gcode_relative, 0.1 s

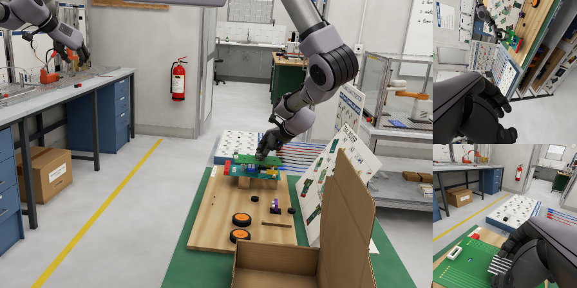R 263 -339 143, 7 43 -90, 99 -10 2, 25, tips 15 22 125, 22 62 125, 5 62 125, -12 43 55, -28 40 51. L 399 310 431, 65 0 -76, 13 98 11, 24, tips 15 -27 124, 22 -66 125, 5 -67 125, -11 -40 66, -27 -38 59. Base. Camera -978 39 597, 94 -16 -31, -15 -99 6

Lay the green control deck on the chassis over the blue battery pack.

T1 G91 G1 X6.8 Y0.3 Z-5.2 A0.0 B-0.1 C-1.6 S9.6
T2 G91 G1 X0.0 Y0.0 Z0.0 A0.0 B0.0 C0.0 S24.8
